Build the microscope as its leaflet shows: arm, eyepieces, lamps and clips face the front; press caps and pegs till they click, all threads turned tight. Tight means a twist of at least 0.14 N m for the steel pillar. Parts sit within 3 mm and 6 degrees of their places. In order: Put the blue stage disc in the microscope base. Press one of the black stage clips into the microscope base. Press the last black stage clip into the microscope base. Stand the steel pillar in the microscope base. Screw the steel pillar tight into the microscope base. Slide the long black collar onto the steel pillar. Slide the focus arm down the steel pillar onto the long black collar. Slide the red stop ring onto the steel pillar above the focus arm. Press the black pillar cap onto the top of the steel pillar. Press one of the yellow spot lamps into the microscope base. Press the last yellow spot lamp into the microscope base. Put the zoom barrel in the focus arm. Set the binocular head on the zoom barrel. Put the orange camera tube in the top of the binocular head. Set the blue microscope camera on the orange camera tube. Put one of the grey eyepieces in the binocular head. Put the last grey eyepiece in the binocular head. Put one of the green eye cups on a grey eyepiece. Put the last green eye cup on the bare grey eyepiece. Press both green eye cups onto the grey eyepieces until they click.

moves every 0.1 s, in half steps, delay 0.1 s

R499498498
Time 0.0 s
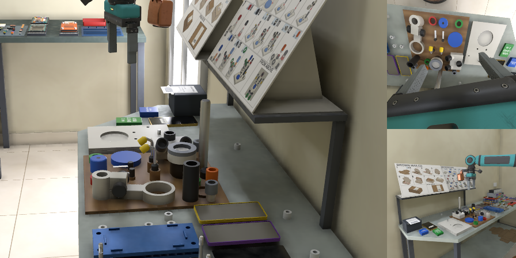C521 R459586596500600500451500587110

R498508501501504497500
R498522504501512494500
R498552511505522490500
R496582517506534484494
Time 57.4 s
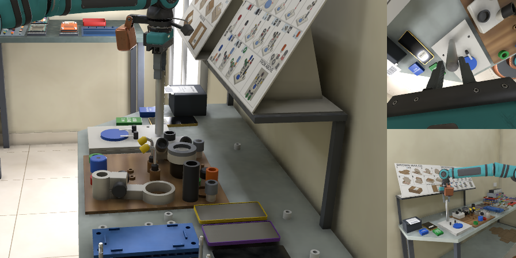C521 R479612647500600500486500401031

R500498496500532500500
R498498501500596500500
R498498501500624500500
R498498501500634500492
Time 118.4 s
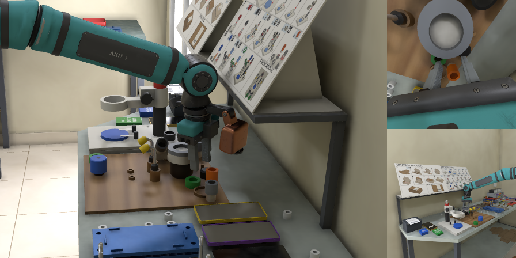C521 R509647576509599508555489583040

R514512536480466494500
R510508527485476495500
hold
hold
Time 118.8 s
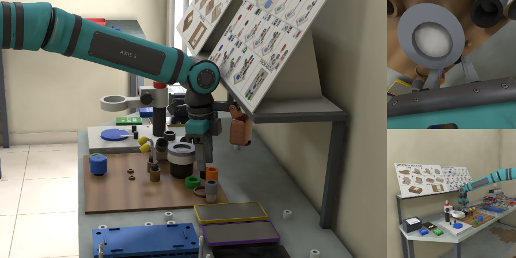C521 R512650582512599497535498594040

R498498501
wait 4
R498498501
hold
hold
R499508503
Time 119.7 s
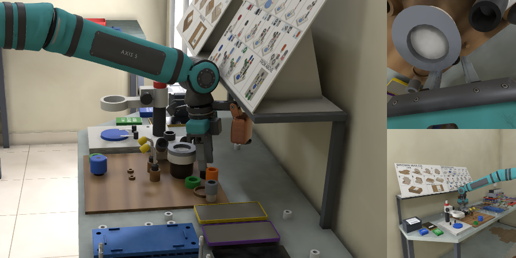C521 R513651583513599496533499594040

R500520504498500501500
R502534503
R503538501
R503528498
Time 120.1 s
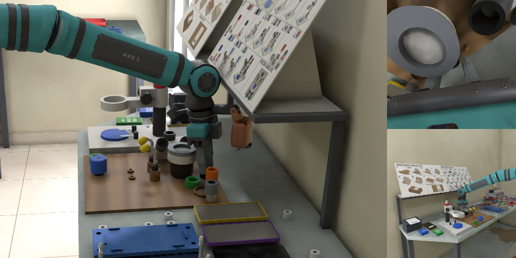C521 R513654583512599495533500594040

hold
hold
R497498499499500498483
hold
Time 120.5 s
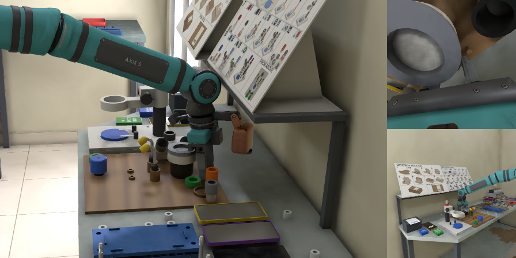C521 R513657583512599495533500594037

hold
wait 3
R500488500502502499500
R501476502508504497500
R504466502522514493500
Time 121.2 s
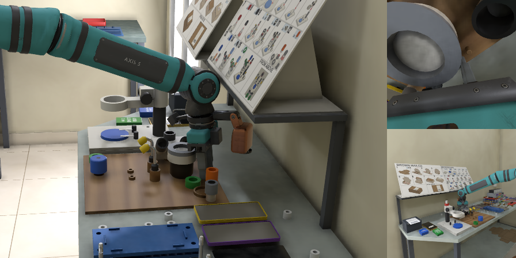C521 R513657583513599495534501594033

R508458505536526486500
R513450509552540481500
R516440511561552477500
R516428514564564480500
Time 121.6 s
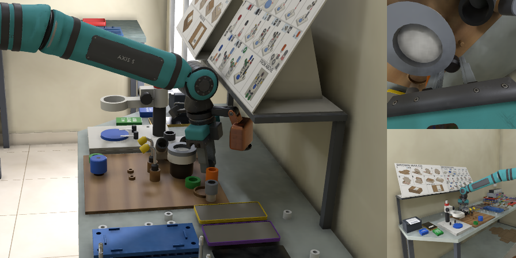C521 R515651584519598509544483588033

R514416517561570484500
R498408527551568494500
R481402536538560499500
R454400551518544505500
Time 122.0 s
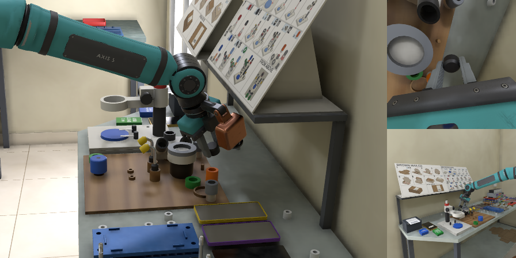C521 R517639587535588531568453556033

R434402564499530510500
R420406575484518515500
R414410584475512516500
R416414595475514516500
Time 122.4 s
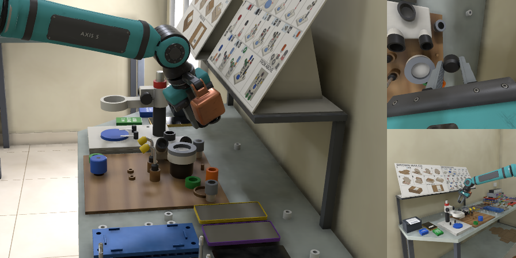C521 R508624596538588527580454538033

R421418606475516513500
R424428618476514518500
R428440625474508522500
R432454632471502528500
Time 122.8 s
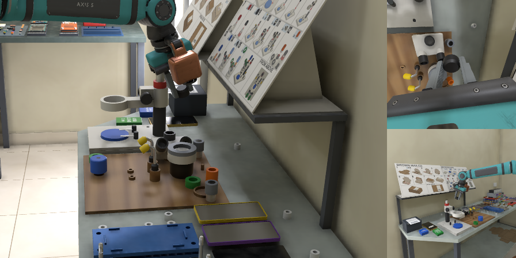C521 R495610613532594512587466536033

R436466634471496533500
R445476628473494532500
R452482614478492528500
R463488590482492524500
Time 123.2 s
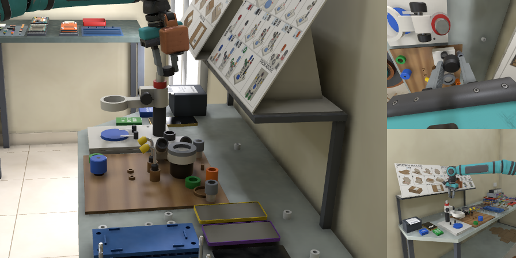C521 R485604634517599496591486540033

R473494565486494516500
R485500536492496510500
R492504517
hold
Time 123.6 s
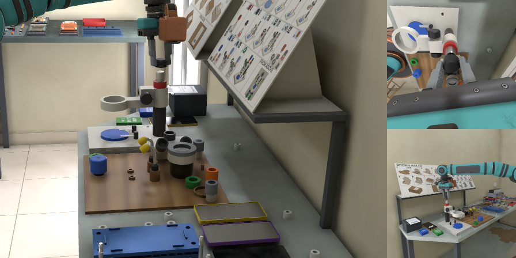C521 R480603647507599488590499543033

hold
hold
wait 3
R501498494
hold
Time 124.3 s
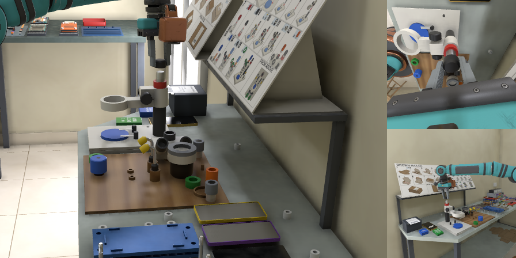C521 R480604648506599487590500544033

hold
R500496496
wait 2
R498504494
R499510491503500501500
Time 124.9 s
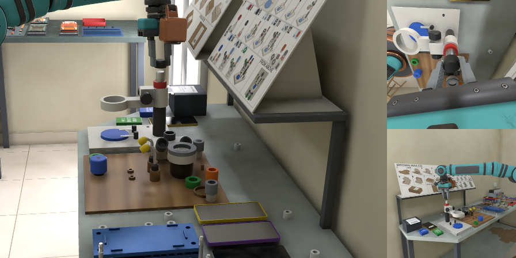C521 R480604647506599487590500544033

R499516491
R500516493
R500518496
R499520498
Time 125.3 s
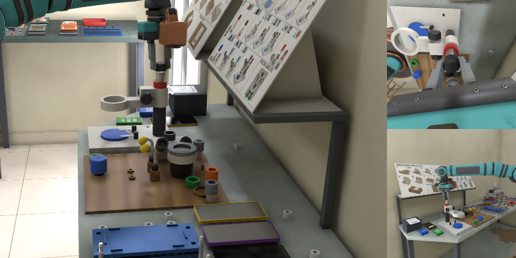C521 R480606646506599489590500544033

R499522498
R498524497
R500524496
R500524496
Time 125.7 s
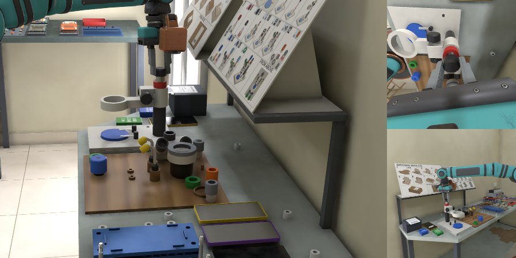C521 R480610646506599489590500544033

R500524496
hold
hold
R498508497
R498496497
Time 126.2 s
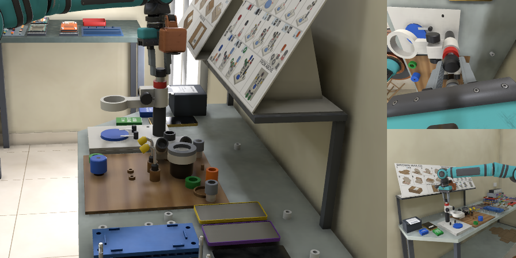C521 R480610646506599489590499544033

R498492497
hold
hold
hold
R498492497500500500510
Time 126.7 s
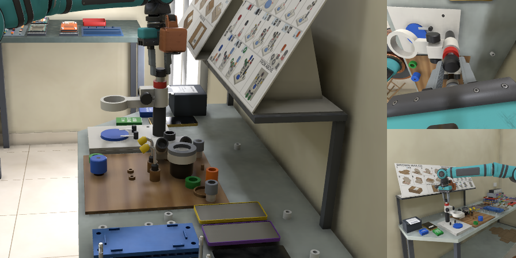C521 R480610646506599489590500544033

R498492497500500500508
hold
hold
R499496498
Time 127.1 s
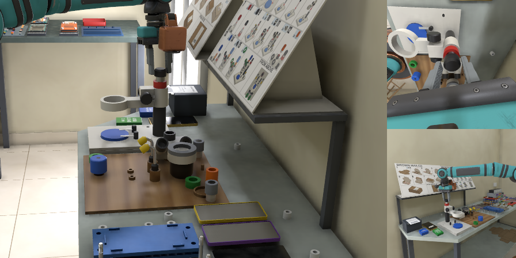C521 R480609646506599489590500544041

R497478499
R496462500
R496454498501498502500
R495458492503490501500
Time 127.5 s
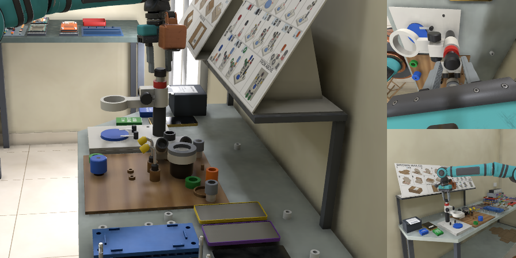C521 R480607647506599489590500544041

R491464468504468500500
R484468441509442499497
R476474415509414499500
R472482401510392501496
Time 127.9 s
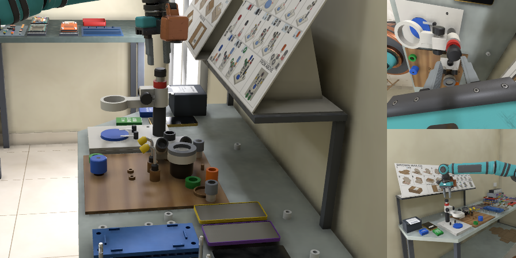C521 R478601643507599492583499556038

R469500396507380503500
R467518397500374504496
R469542396493372507500
R472562394486370511500
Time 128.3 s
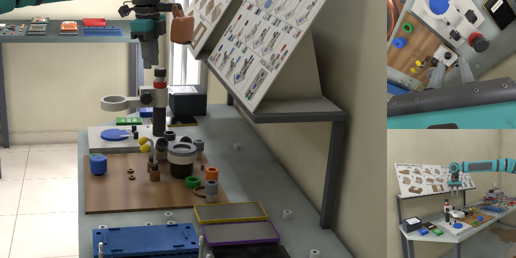C521 R474600627508600501533497594030

R482576388480370517500
R496584386479370523500
R511586388479374526500
R524586394478378528497
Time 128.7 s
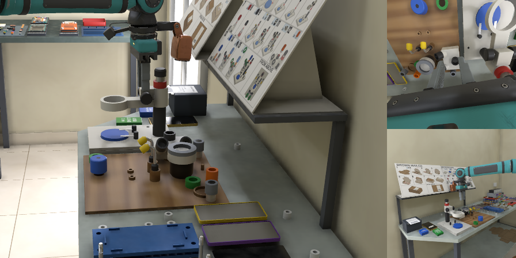C521 R471612610501600495462505592030

R534582412480396527500
R538572430482416524500
R533560455488446515500
R526546474494470509500
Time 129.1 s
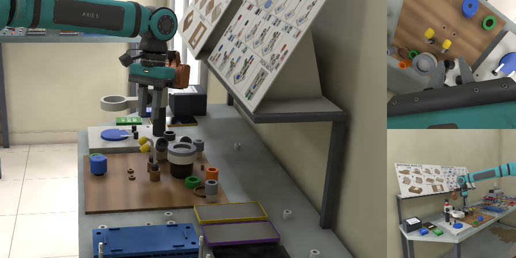C521 R476626595493598482415504553030

R514528489
hold
hold
hold
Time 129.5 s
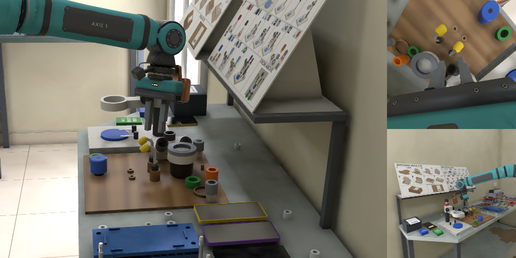C521 R479632592492597478409502541027

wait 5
R498498501
hold
hold
hold
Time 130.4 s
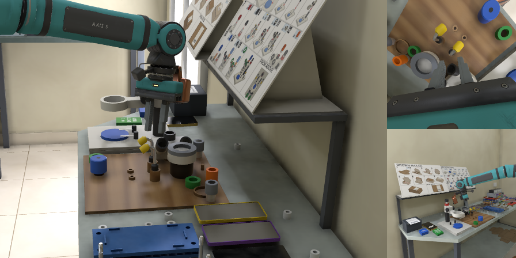C521 R479632592492597478409502541027

R497518495501498497500
R495542492501496497500
R493568485
R491580482
R493578481
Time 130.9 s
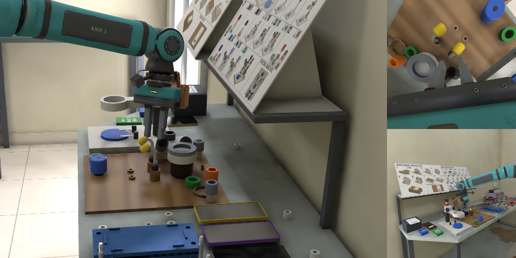C521 R479638591493597478408503540027

R492564484
R496540491
R497520495
hold
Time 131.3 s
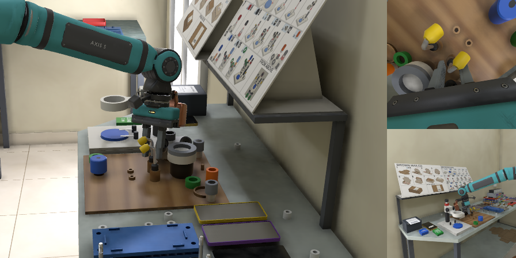C521 R478649589493597478408503540027

R497500499500500500482
hold
hold
hold
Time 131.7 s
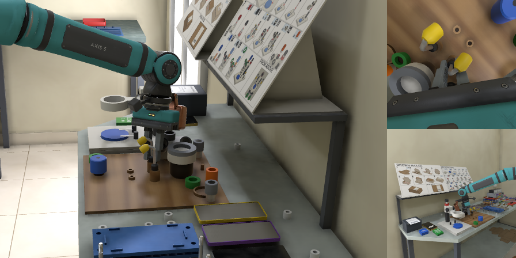C521 R478650588493597478408503539017

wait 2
R497482499
R497466499
R497450499
R497440499
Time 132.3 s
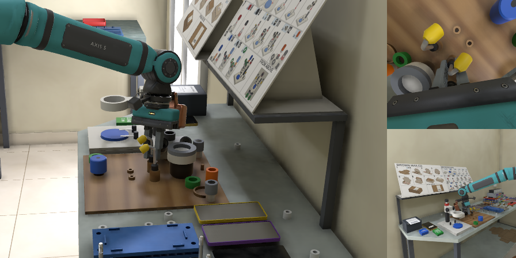C521 R478648588493597478408503539017

R497426507503498501500
R494410516504496502500
R487398539508492502500
R480392565512488504500
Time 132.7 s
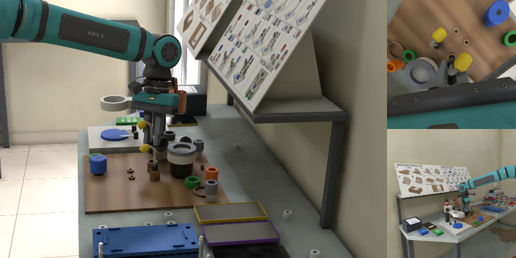C521 R477638589493598479408502539017

R471396592518490505500
R464404614522492508500
R459414629524500508500
R459422636527504509500
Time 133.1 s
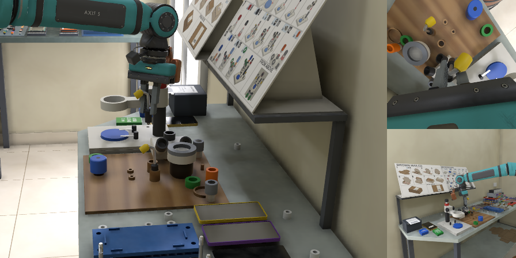C521 R474621602492599486406497533017

R463430643530506507500
R468438647531502504500
R476456651528490503500
R483476654523476502500
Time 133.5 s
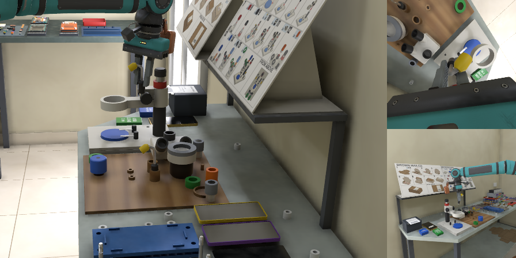C521 R468609625488599502407489534017

R492506650512466500500
R500536640501466497500
R508564616485478495500
R514586591474496493500
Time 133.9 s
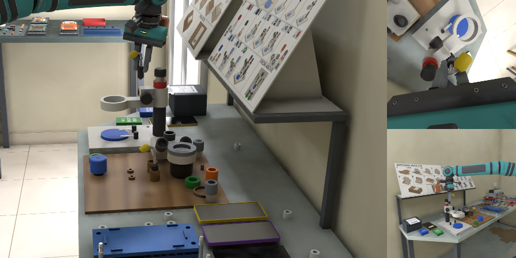C521 R466608649488599508403486518017

R516606559463518491500
R516622532459534491500
R515622512461536492500
R511614498471532495500
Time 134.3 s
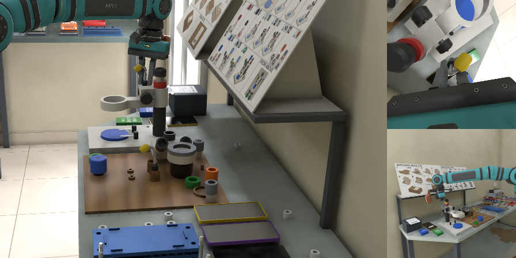C521 R469624662491599490403494524017

R506590494482520497500
R502566492492512498500
R500538496
R501522497
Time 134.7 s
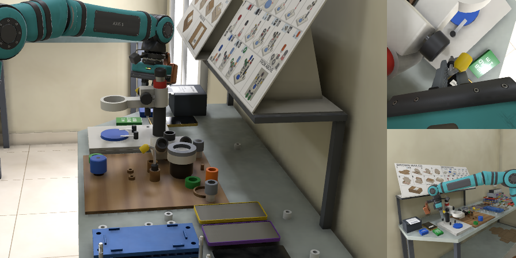C521 R470641662491597478408500538017

R501508497500500500500
hold
R499498498
hold
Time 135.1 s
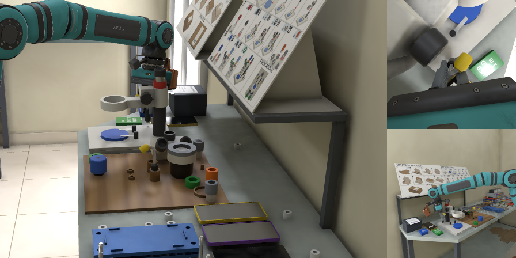C521 R470644662491597478408500539017

hold
R501504497500502500500
R500512496498502501500
R501518494
R500518496
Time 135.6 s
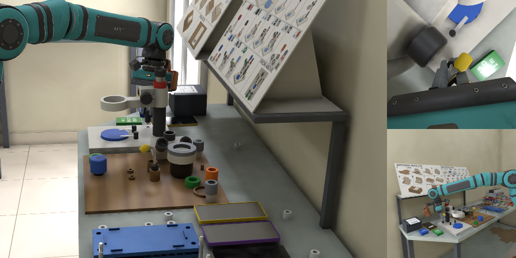C521 R470646662490597478408500540017

R500520496
R498522497
R498524497
R498522497
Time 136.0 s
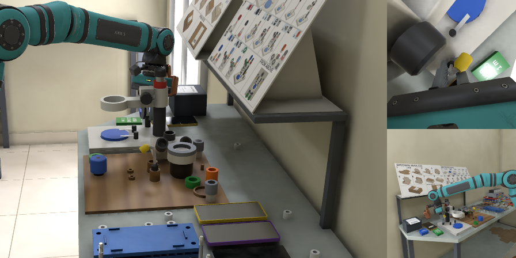C521 R470649661490597477408500540017

R498522497
hold
hold
R498508497
R497494499
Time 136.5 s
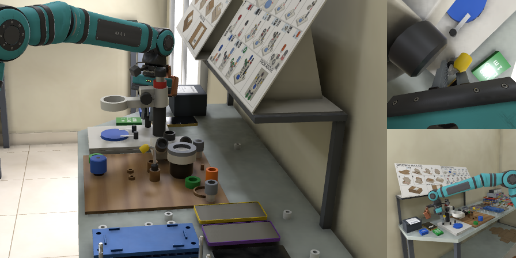C521 R470649661490597477408500540016

R497492499
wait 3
R497492499501502502511
hold
hold
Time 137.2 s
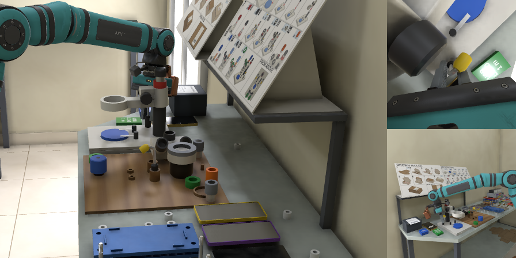C521 R470649661490597477408500540028

R501496497500500500500
R502486499
R502466503
R504446509
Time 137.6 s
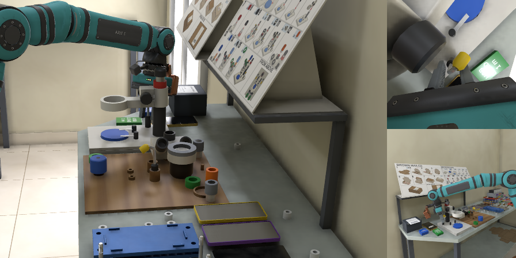C521 R470648662490597477408500540028

R506432513
R507428515
R503430512
R495430508504496500500
